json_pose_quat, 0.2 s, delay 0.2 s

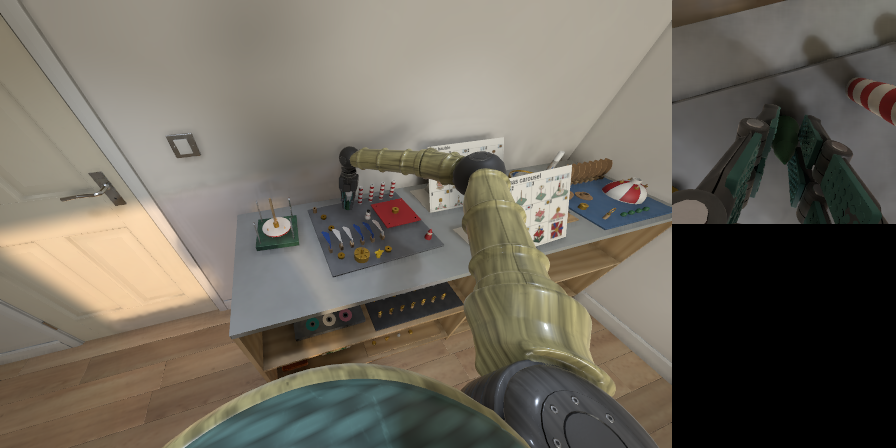R 909 -384 841, -1 0 -100, -56 -83 1, 20. Base. Head -21 42. Camera 128 -30 1489, 69 -26 -68, -35 -94 0
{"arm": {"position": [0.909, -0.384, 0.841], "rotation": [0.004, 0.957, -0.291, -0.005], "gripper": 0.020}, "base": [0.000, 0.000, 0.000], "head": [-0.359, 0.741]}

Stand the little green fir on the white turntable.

{"arm": {"position": [0.909, -0.382, 0.858], "rotation": [0.004, 0.957, -0.291, -0.004], "gripper": 0.017}}
